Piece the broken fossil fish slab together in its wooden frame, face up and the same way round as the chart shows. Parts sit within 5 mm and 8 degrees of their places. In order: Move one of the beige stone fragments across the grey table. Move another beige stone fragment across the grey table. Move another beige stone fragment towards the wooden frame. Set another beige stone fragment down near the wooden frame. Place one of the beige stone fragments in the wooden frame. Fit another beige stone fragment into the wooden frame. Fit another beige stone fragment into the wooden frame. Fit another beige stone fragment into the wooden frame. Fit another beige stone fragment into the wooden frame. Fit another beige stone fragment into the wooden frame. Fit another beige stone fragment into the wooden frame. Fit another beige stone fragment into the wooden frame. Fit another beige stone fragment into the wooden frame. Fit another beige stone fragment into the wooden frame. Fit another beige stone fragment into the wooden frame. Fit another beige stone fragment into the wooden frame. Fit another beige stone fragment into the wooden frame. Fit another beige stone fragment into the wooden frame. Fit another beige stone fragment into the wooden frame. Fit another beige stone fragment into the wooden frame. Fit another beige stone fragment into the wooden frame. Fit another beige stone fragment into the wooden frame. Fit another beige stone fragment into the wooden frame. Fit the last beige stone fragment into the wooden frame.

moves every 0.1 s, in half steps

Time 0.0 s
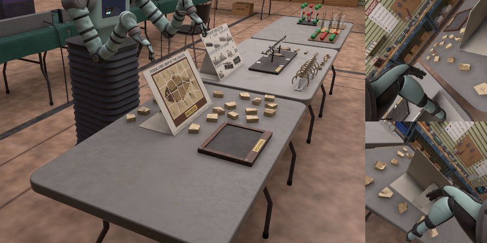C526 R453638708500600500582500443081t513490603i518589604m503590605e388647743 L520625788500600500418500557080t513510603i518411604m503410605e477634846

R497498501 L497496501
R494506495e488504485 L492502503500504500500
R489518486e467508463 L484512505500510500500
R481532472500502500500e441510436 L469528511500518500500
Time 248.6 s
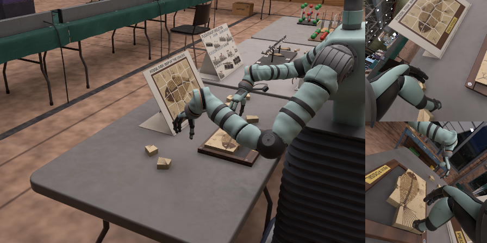C526 R559675621493599487425486435049t512509604i518571606m503571605e641639680 L502670566500600500567500426056t513495605i518427605m503426606e567642497

R480492508517548484500e473504482
R485496508518546487500e474506477
R490496506514536491500
R494496503509524496500
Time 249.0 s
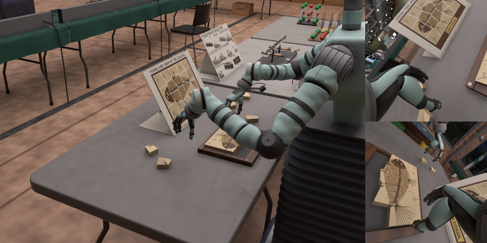C526 R555674623499600498409498458050t512509604i518571606m503571605e636640676 L502670566500600500567500426056t513495605i518427605m503426606e567642497

R497496501505512498500
hold
hold
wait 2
R504500500
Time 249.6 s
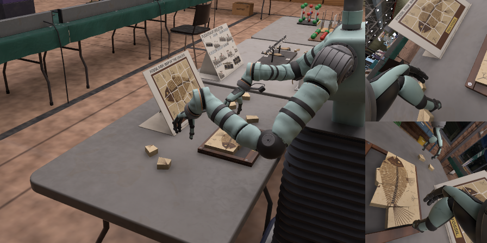C526 R555674623500600500407500462050t512509604i518571606m503571605e635641675 L502670566500600500567500426056t513495605i518427605m503426606e567642497

hold
hold
hold
R502494501 L502494501
Re495506504 Le494506499
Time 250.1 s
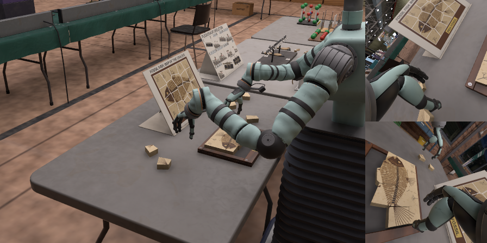C526 R555674623500600500407500462050t512509604i518571606m503571605e635641675 L502670566500600500567500426056t513495605i518427605m503426606e567642497

Re492516507 Le490514497
Re486524511 Le485522494
Re483526511 Le483522493
R502496501e483526511 Le483522493
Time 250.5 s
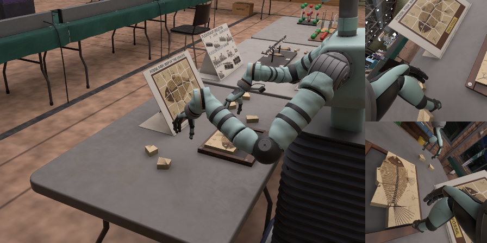C526 R555674623500600500407500462050t512509604i518571606m503571605e633645677 L502670566500600500567500426056t513495605i518427605m503426606e565646496

Re486522511 L503496499e485518494
R503498499 Le488514496
hold
R503496499
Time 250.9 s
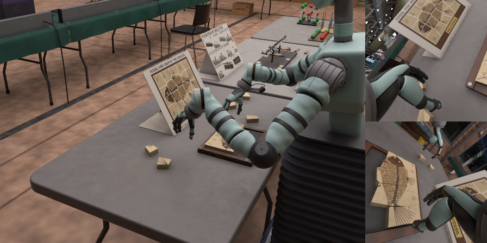C526 R555674623500600500407500462050t512509604i518571606m503571605e630649679 L502670566500600500567500426056t513495605i518427605m503426606e562649495

hold
hold
hold
R506498514500510500500t501498501i500502500m500501500
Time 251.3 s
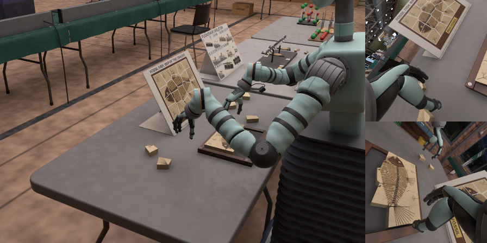C526 R555674623500600500407500463050t512509604i518571606m503571605e630649679 L502670566500600500567500426056t513495605i518427605m503426606e562648495

R513498532500520500500t501492501i500507500m500507500
R521500556500534500500t500490500i500509500m500509500
R526500576500546500500
R529500592500552500500
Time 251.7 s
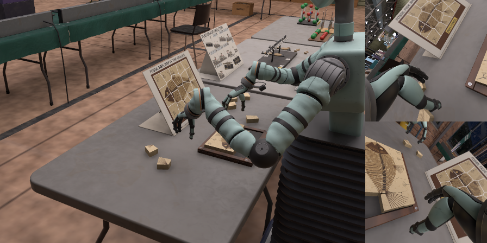C526 R559674634500600500401500486066t512500605i518579606m503579606e638650682 L502670566500600500567500426056t513495605i518427605m503426606e562648495

R533502598500552500500
R533502598500552500500
R533500598500554500500
R532500600501554498500
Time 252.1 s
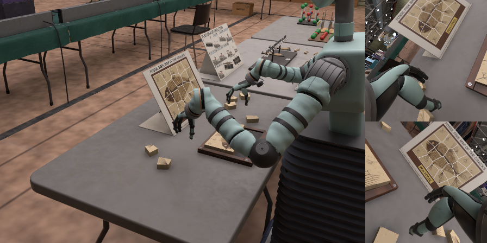C526 R566675659500600499405500531069t512498604i518580606m503580605e650650687 L502670566500600500567500426056t513495605i518427605m503426606e562648495

R532502600503552499500
R533502598502552501500
R533500601502554501500
R533500601501554498500
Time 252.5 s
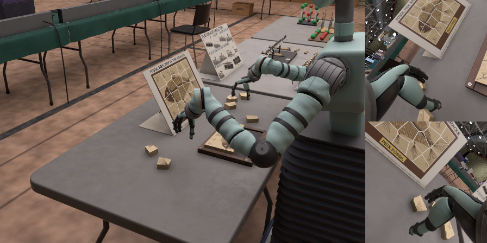C526 R572675678499600499421500562069t512498604i518580606m503580605e659650689 L502670566500600500567500426056t513495605i518427605m503426606e562648495

R533500598501554498500
R531502597503554499500
R532502600503554499500
R533508598503552499500e503496504
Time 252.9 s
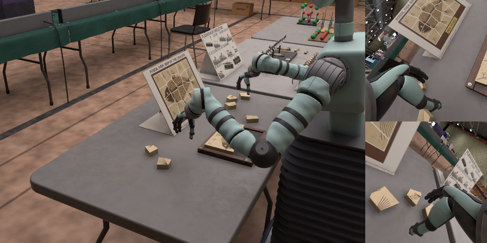C526 R579677702500600499457500590069t512498604i518580606m503580605e663650689 L502670566500600500567500426056t513495605i518427605m503426606e562648495

R532516595503552499500e498496504
R527522582500554500500
R522524566500552500500
R514518539503540499500
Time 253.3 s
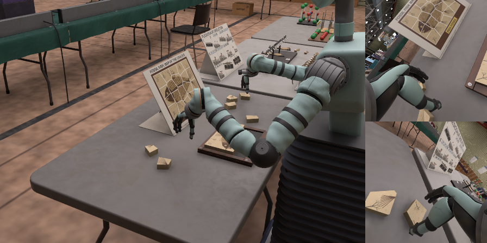C526 R584682719500600499494501600069t512498604i518580606m503580605e661650689 L502670566500600500567500426056t513495605i518427605m503426606e562648495

R506512514503526499500
hold
R501500498500504500500
R502498501
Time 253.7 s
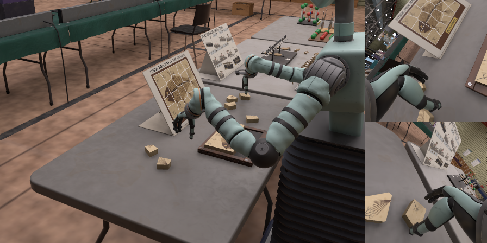C526 R585683720500600500502500600069t512498604i518580606m503580605e658652687 L502670566500600500567500426056t513495605i518427605m503426606e562648495

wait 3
R501496498
hold
R501496498
hold
hold
R503510499
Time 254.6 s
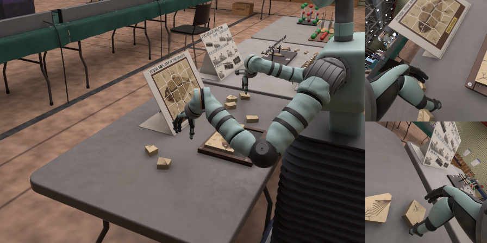C526 R584683720500600500502500600069t512498604i518580606m503580605e658652687 L502670566500600500567500426056t513495605i518427605m503426606e562648495

R503524499
R503528499502500501500
R503524499t500503500i500499500m500498500
R501514498t500509500i500494500m500492500
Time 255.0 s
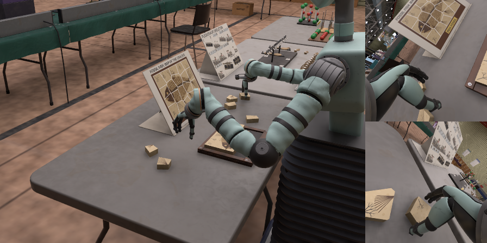C526 R585689720500600500502500600068t512499604i518580606m503580605e659653686 L502670566500600500567500426056t513495605i518427605m503426606e562648495

R501504498t500512500i500490500m500488500
Rt500511500i500491500m500489500
Rt500504500i500492500m500498500
R500498500i500502500m500499500
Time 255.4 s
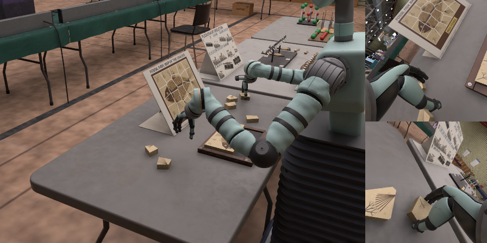C526 R585690720500600500502500600051t512507605i518570606m503571606e659653686 L502670566500600500567500426056t513495605i518427605m503426606e562648495

Rt501510500i500498500m501497499
R503498499t501517498i500494499m501494498
R503498499t501518498i500491499m500493499
R503496499t501518498i500490499m500491499
R503486499t501518497i499489499m500490499e496494507
